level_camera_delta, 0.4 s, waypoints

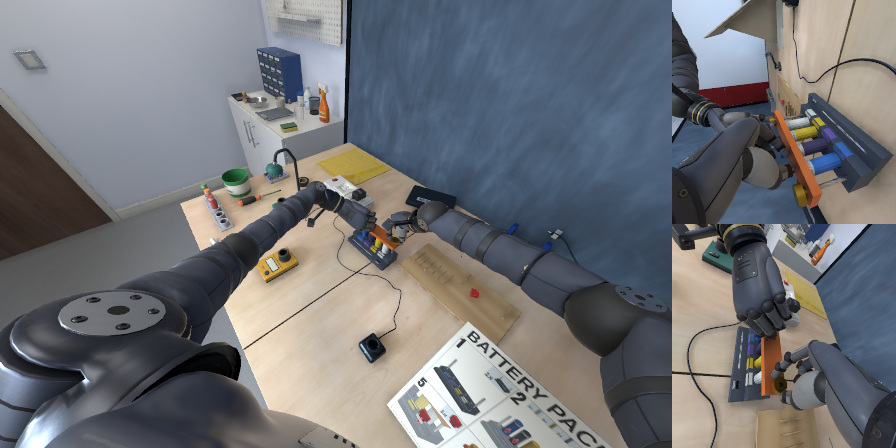R 193 566 486, 0 100 0, -19 0 98, 1, tips 2 35 124, 29 57 125, 7 45 69, -10 41 62, -22 40 56. L 120 573 563, 68 60 42, -53 1 85, 1, tips 15 -35 124, 16 -59 125, 7 -43 74, -9 -40 66, -22 -39 60. Base. Head 29 46. Camera 686, 0 71 70, 100 0 0

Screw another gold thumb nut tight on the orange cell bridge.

R501502502500500500499t511505499i492494496m500500499r500500499l500500500 L499515499499500503502t500500501i500495501m500500500r500500500l500500499 B500500500
